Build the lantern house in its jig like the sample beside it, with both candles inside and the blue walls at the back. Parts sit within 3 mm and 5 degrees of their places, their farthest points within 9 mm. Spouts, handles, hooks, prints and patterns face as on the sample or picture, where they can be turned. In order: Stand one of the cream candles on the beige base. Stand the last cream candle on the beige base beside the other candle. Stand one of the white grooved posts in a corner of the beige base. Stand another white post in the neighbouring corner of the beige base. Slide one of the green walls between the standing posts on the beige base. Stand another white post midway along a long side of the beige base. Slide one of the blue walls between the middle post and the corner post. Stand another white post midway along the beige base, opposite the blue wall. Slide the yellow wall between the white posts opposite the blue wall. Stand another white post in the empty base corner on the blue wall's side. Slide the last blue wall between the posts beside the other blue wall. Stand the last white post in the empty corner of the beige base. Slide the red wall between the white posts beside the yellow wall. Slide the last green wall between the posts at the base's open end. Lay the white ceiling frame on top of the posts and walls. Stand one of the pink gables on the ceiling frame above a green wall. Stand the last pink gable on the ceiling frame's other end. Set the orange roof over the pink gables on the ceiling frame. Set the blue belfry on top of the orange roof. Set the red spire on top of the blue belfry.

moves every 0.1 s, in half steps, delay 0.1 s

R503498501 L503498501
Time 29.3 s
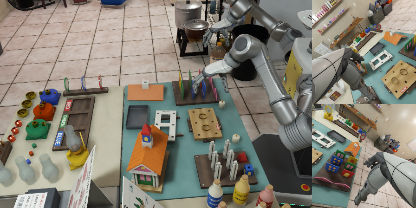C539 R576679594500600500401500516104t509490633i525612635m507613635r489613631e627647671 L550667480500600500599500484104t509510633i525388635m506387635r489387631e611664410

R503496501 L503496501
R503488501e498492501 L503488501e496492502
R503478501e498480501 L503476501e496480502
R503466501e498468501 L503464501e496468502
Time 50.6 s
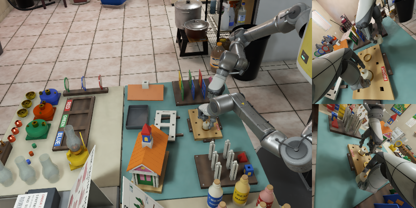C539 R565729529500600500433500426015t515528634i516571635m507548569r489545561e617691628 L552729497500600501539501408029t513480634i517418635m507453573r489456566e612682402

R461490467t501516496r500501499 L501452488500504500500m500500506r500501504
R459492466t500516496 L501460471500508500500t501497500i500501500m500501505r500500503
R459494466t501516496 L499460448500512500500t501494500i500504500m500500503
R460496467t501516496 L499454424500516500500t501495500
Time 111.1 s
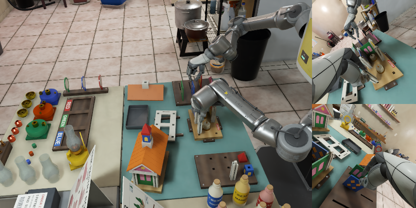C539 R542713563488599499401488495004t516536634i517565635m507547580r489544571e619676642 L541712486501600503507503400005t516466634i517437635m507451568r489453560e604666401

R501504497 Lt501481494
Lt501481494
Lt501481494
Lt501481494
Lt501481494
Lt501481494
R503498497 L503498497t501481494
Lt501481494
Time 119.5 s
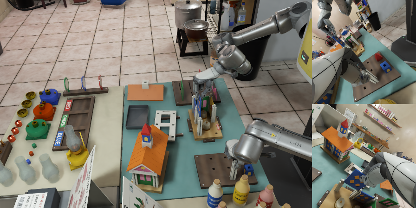C539 R541694498485599492401485497000t518544634i518557636m507549568r489546560e585674588 L567717422500600500505500400005t516465634i517436635m507453578r489457570e645654365

R501518493509500500500t504540476e495494485 Lt502479493r500500497
R503528492512500501500t504540476e496494482 Lt502478493m500500497r500500497
R503538497509500500500t504540476 Lt502480493i503518493m500500497r500500497
R502546499504500500500t504540476 Lt502480493i503519493m500500497r500500497
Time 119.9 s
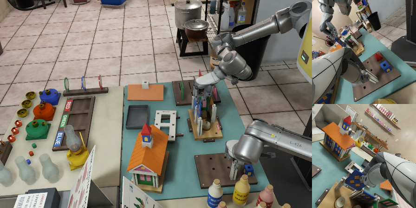C539 R541700497485599499401485496000t518544634i518557636m507549568r489546560e584674585 L567717422500600500505500400004t516464634i517436635m507452575r489457566e645654365

R501554502t504540476 Lt502480493m500500497r500499497
R503558501t504540476i510456470 Lt502480493m500500497r500499497
R503558503t504540476 Lt502480493m500500497r500499497
R503554501t504540476e512522503 Lt502480493m500500497
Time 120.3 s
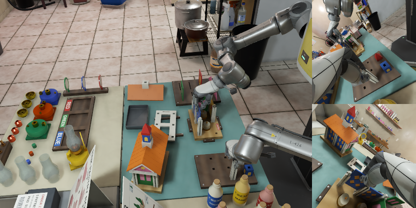C539 R541712497485599500401485496000t518544633i518557636m507549568r489546560e588680585 L567717422500600500505500400004t516464634i517436635m507452572r489456563e645654365

R503542501t504540476 Lt502480493m500500497r500499498
R501526502t504540476 Lt502480493m500499497
R501510502t504540476 Lt502480493r500498499
Rt504540476 Lt502480493
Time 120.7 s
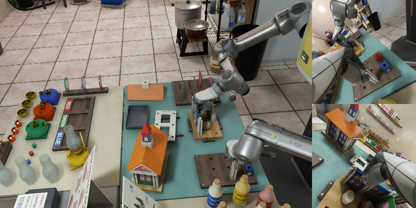C539 R541718497485599499401485496000t518544633i518557636m507549568r489546560e589683585 L567717422500600500505500400004t516464634i517436635m507451568r489453560e645654365

Rt504540476 Lt502480493
Rt504540476 Lt502480493
Rt503536480i509460474 Lt502480493
Rt501518493i504480491 L503492501t502480493
Rt500500499i500501500 L503480501t502480493
Rt500500499 L500472511t502480493
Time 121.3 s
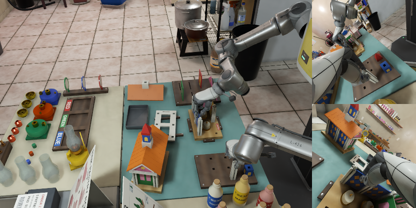C539 R541718496485599499401485496000t517542634i517559636m507549568r489546560e589683586 L567714422500600500505500400004t516464634i517435636m507451568r489453560e646653365

R503496503i500501500 L499472522t502480493
Rt500501500 L497476549t502480493
R501494502t500499500i500501500 L495480579t502480493
R501486502t499495500i499506499m500500502r500499502 L494484601500498500500t502480493
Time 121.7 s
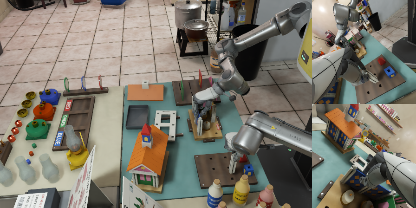C539 R541718497485599499401485496000t517541634i518560636m507549568r489546560e589683586 L566710434500600500505500400004t516464634i517435636m507451568r489453560e642653367

R501476502t499490500i499510499r500498505 L492486611502498499500t502480493
R502464505t499492500i499508499m500499507r500499506 L491488615t502480493
R503458507t499496500i499504500m500497506r500499506 L491490615t502480493e435524541
R507458525t500500501m500499507r500499506e492478521 L492492617t502480493
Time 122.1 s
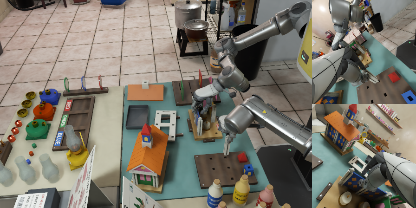C539 R541710498485599499401485496008t516533634i516569635m507546575r489544568e588680586 L564708458501600501506500400004t516464634i517435636m507451568r489453560e630659374

R509464551t500500501i500501501m500500506r500499505e498480545 L492492617503498501500t502480493
R513474579t500503500i500498500m500501505e510488572 L493494614t502480493
R517484598501500497500r500500501e522494591 L493498608t502480493
R516490606t501511497i501489497m500500499r500500498e531492600 L495504587t502480493
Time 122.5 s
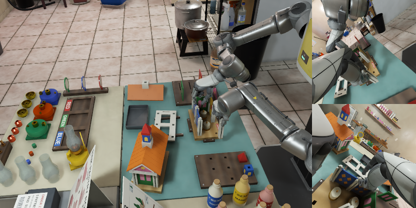C539 R544706514485599499401485496005t516535634i517567635m507547580r489543571e590678600 L563708481501600501507501400004t516464634i517435636m507451568r489453560e616664386

R518496610t500501500i500498500m500500501r499500500e539490603 L497512563t502480493
R518500610t500503499i501497499m499500500r499500500e546488604 L499516533502500499500t501480493
R519500608499498498500t499495501i499504501m500500501r500500501e553484601 L500518511t501480493
R518500606t500501500i500499500e559480599 L503516501t501480493
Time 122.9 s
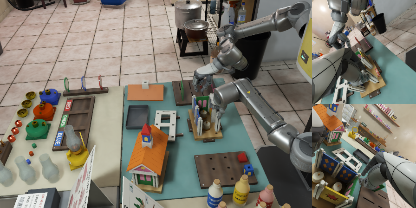C539 R547706537486599499401486495002t516537633i517564635m507547580r489543571e600675622 L562712487502600502507502400004t516464634i517435636m507451568r489453560e612668392

R518500606501500497500t500509498i501491498m500500497r501500498e561472595 Lt501480493
R517500608t501517494i503483494r500500497e567464593 Lt501480493
R517500608t499496501i499504501m500500501r500500501e572458591 L502498499t501480493
R517500608r500500502e579452586 Lt501480493
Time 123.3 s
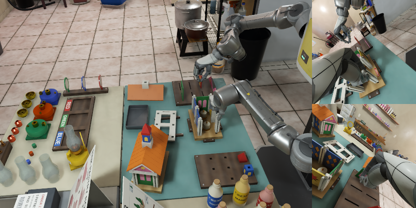C539 R551706560487599499401487495000t517542633i518560634m507547579r489543570e615668642 L562712488502600502507502400004t516464634i517435636m507451568r489453560e613669392

R518500606 Lt501480493
R517504604 Lt501480493
R517510604501500497500 Lt501480493
R515518589 Lt501480493
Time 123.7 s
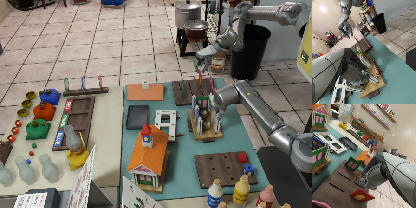C539 R554707580488599499401488495003t516536634i517565635m507547581r489544571e633656658 L562712488502600502507502400004t516464634i517435636m507451568r489453560e613669392

R512524567 Lt501480493
R507528541 Lt501480493
R503526516 Lt501480493
R503518501e500508500 Lt501480493
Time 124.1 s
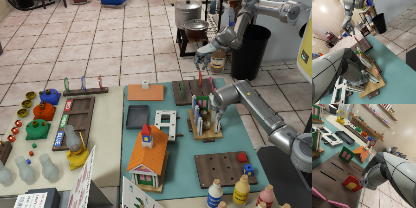C539 R556713590488599499401488495003t516536634i517565635m507547581r489544571e641653662 L562712488502600502507502400004t516464634i517435636m507451568r489453560e613669392

Lt501480493
Lt501480493
Lt501480493
R502498499 Lt501480493
Lt501480493
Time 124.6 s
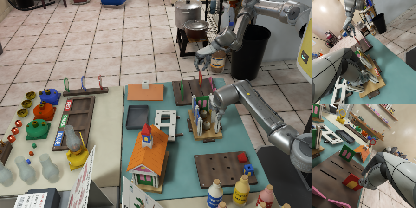C539 R556714590488599499401488495003t516536634i517565635m507547581r489544571e641653662 L562712488502600502507502400004t516464634i517435636m507451568r489453560e613669392

Lt501480493
R500498496 L502500495t501480493
Lt501480493
Lt501480493
Lt501480493
Lt501480493
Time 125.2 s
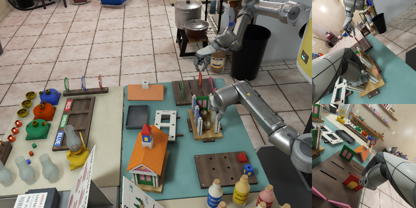C539 R555714589488599499401488495003t516536634i517565635m507547581r489544571e640654661 L562713487502600502507502400004t516464634i517435636m507451568r489453560e613669391

R502500499 Lt501480493
R502506499 Lt501480493
R504514498t500502500i500499500 L503500497501500502500t501480493
R504524498t501504500i501496500 L503504497t501480493
R502530499 L501508497t501480493
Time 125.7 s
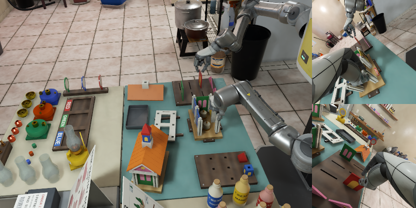C539 R556718589488599499401488495000t517539634i517562635m507547581r489544571e641656661 L562713487501600502507502400004t516464634i517435636m507451568r489453560e613669391

R502526499t500504500i500496500 L502510499t501480493
R502516499t501503500i500496500 L502512499t501480493
Rt500503500i500496500 L504516498t501481493
L504520498t501481493i504520492
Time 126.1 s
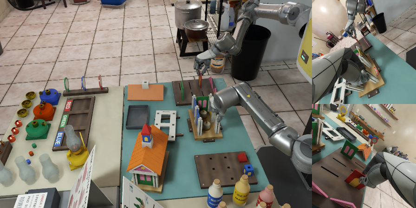C539 R556721590488599499401488495000t517542634i517559636m507547581r489544571e641659660 L562715487501600503507502400004t516464634i517435635m507451568r489453560e614670391

Rt501511496i502489495m500500499r500500499 L504520498t501481493
Rt503527487i505473486m500500497r500500497 L501518497t501481494
Rt506540476i509462475m500500496 Lt501481494
Rt506540476i509461474r500500497 L504512498t501481494
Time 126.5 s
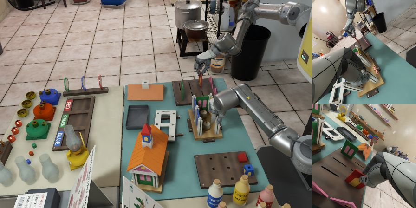C539 R556721590488599499401488495000t518545633i518557635m507547577r489544568e641659660 L562717487501600503507503400004t516464634i519436635m507451568r489453560e614671392

Rt505539477m500500497r500500497 Lt501481494
Rt505538477m500500497r500500497 Lt501481494
Rt505538477m500500497r500500497 L503512497499498498500t501482494i501518493
Rt505538478m500500497r500501497 L504512498499492498500t501483495i501517494
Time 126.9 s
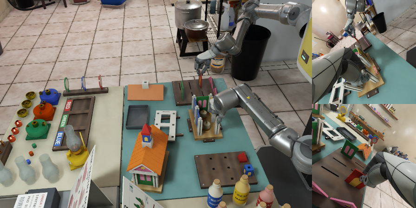C539 R556721590488599499401488495000t518545633i518558635m507547574r489544565e641659660 L562717487501600502508502400004t516464634i517436635m507451568r489453560e614671392

Rt505538478m500500497r500501497 L504510498500490500500t501489497i501511497
Rt505538478m500500497r500501497 L504506498500492500500t500497499i501503499
Rt505538478m500500497r500501498 L503504497t500501500i501500500
Rt505538478m500500497r500501498 Li501500500
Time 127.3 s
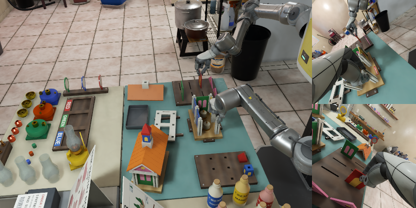C539 R556721589488599499401488495000t518545633i518558635m507547570r489545561e641659660 L562717487501600502512502401006t516465634i518435635m507451568r489453560e615672391

Rt505538478m500501498r500501499 L504502498i501499500
Rt505538478m500501498r500501499 Lt500501500
Rt505538478m500501499 L504498498t499503500i500497500
Rt505538478 L502496499t499508500i499492500m500501505r500502504
Rt505538478 L502492499i499491500m500502508r500501505
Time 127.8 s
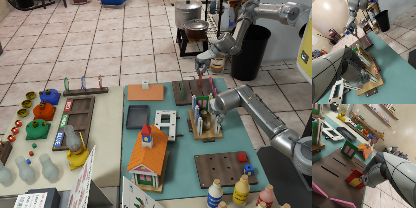C539 R556721589488599499401488495000t518545633i518558635m507549568r489546560e641659660 L562717487501600502513502401012t515469634i518430636m507452569r489454561e615672391

Rt505538478 L502482499i498494500m500502508r500501506
Rt505538477 L502470499m500500506r500501506
Rt505538477 L502456499m500500504
Rt505538478 L502450505500502500500r500501504
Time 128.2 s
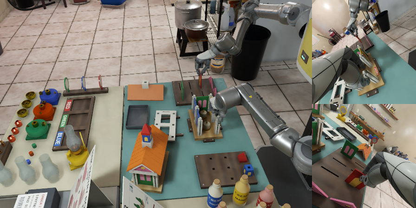C539 R556721589488599499401488495000t518545633i518558635m507549568r489546560e641659660 L562711487501600502513502401019t515474634i516424636m507453578r489456569e614669390

Rt505538478 L502460519500506500500m500500502r500501502
Rt505538478 L500474539498510501500t501498500i500503500
R502500499t505538477 L500488565498512501500t501496500i500506500
Rt505538477i509460473 L498494580498514501500
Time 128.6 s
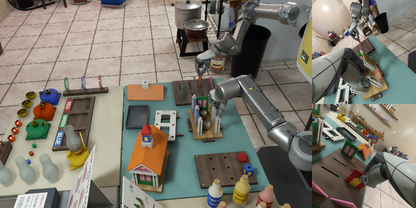C539 R556721589488599500401488495000t518545633i518558635m507549568r489546560e641659660 L562706493501600501508501400017t515473634i516425636m507453580r489457571e607667396

Rt505538478 L500500574498514501500t501496501i500505500
Rt505538478 L502506558498510501500
Rt505538478 L502518534499508503500t500497499i500505499
Rt505538478 L501526513t500499500i499501500
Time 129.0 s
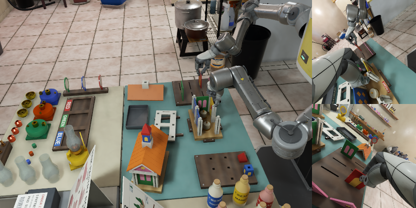C539 R556722590488599499401488495000t518545633i518558635m507549568r489546560e641659660 L562707507501600500499500400010t515469635i517431636m507453580r489457571e600668407

Rt505538478 L503528503i500499500
Rt505538478 L502522499
Rt505538478 L501512497
Rt505538478
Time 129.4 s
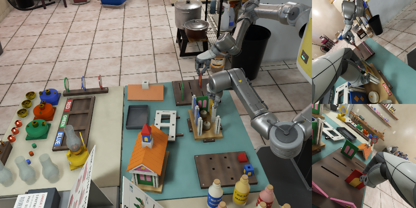C539 R556722589488599499401488495000t518545633i518558635m507549568r489546560e641659660 L561712508500600500498500400010t515468635i517431636m507453580r489457571e601671408

Rt504538478
Rt504538478 Lt501496500i500503500
Rt504538478 Lt501494500i500505500
Rt504538478 Lt501494500i500505500
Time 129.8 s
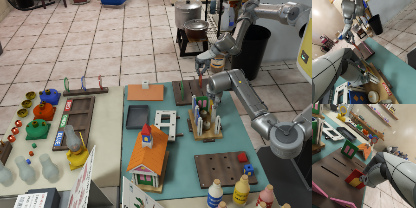C539 R556722590488599499401488495000t518545633i518558635m507549568r489546560e641659660 L561712508500600500498500400005t516465635i517434636m507453580r489457571e601671408

Rt504538478 Lt501494500i501505500
Rt504538478 Lt501494500i501505500
Rt504538478 Lt500500499i500505500
Rt504538478 Lt500497499i500503499
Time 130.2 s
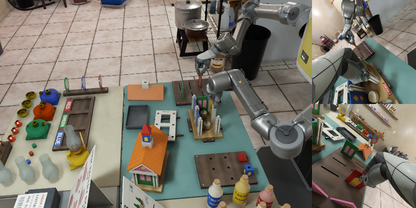C539 R556722589488599499401488495000t518545633i518558635m507549568r489546560e641659660 L561712508500600500498500400000t517461635i517438636m507453580r489457571e601671408

Rt504538478 Lt501491497i501507497m500500499r500500499
Rt504537478 Lt502484495i502511495m500500496r500500497
Rt504537478 Lt502483495i503514495
Rt504537478 Lt501484495m500500497r500500497
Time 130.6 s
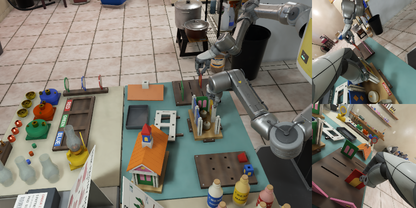C539 R556722589488599499401488495000t518545633i518558635m507549568r489546560e641659660 L561712508500600500498500400000t517460634i518439635m507453577r489456569e601671408

Rt504538478 Lt501485495i502514495m500500497r500500497
Rt504538478 Lt501486495m500500497r500500497
Rt504537478 Lt501486495m500500497r500500497
Rt504537478 Lt501485495m500500497r500499497
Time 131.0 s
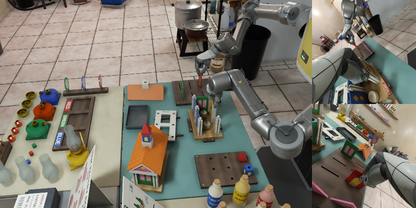C539 R556722590488599499401488495000t518545633i518558635m507549568r489546560e641659660 L561712508500600500498500400000t517459634i517439636m507453573r489456565e601671408

Rt504537478 Lt501485495m500500497r500499497
Rt504537478 Lt501485495m500500497r500499497
Rt504537478 Lt501485495m500500497r500499498
Rt504537478 Lt501485495m500499498
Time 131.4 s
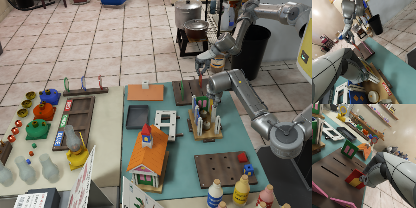C539 R556722590488599499401488495000t518545633i518558635m507549568r489546560e641659660 L561712508500600500498500400000t517459635i517439636m507452569r489455561e601671408

Rt504537478 L502498499500498500500t501485495m500499498r500498499
Rt504537478 L501498497500486500500t501485495
Rt504537478 L502498495500478500500t501485495
Rt504537478 L502498495500484500500t501485495
Rt504537478 Lt501485495
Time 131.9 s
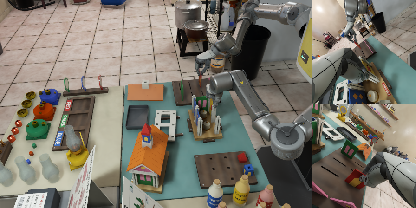C539 R556722589488599499401488495000t518545633i518558635m507549568r489546560e641659660 L561712508500600500508500400000t517459635i517439636m507452568r489453560e603672407

Rt504537478 Lt501485495
Rt504537478 Lt501485495
R502494499t504537478 L502498499500498500500t501485495
R502484499t504537478 L502498499500492500500t501485495
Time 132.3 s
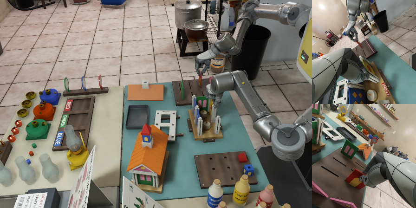C539 R556722590488599499401488495000t518545633i518558635m507549568r489546560e641659661 L561712508500600500509500400000t517459635i517439636m507452568r489453560e603672407

R500472496t504537478 L502498499501488502500t501490497i502509497
R498460486t504537478 Lt500498499i500502499
R492450471t504537478 Lt500501500i500499500
R481444447500500500500t504537478
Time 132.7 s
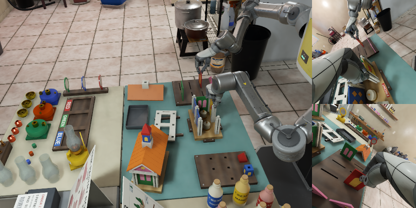C539 R555714587488599499401488495000t518545633i518558635m507549568r489546560e638656660 L561712508500600500514500401000t517461635i517438636m507452568r489453560e603673406

R474444426t504537478e428512466 Li500499500
R472446412t504537478e414518453 Lt500501500
R474450406498500501500t504537478e412522443 L502494499t499503500i499496500
R478454405t504537478e413524436 L504482498t499508499i499492499m500501505r500502504
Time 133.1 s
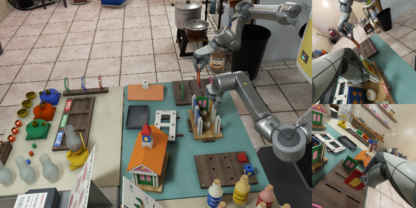C539 R549704572488599499401488495000t518545633i518558635m507549568r489546560e622660651 L561712508500600500514500401001t516462635i517437636m507452568r489453560e603673406

R482454403t504537478e414522428 L504470498t500501500i499498500r500502506
R488454403t504537478e415514421 L502462499t500502500i500497500r500503507
R493454400t504537478e418508418 L504462494t499504500i499496500m500500507r500501506
R502454401499500503500t504537478e424504416 L507472482t499508500i500492500r500501504
